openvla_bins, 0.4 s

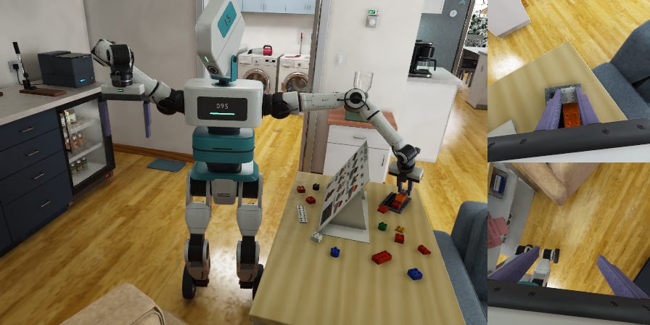R -398 -103 1212, -3 91 41, -100 -4 1, 128. L 735 129 1608, 30 64 71, 77 28 -57, 31. Base. Camera 812, 3 -91 -41

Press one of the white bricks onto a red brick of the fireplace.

128 128 128 128 128 128 255 128 131 129 128 129 128 0 128 128 128
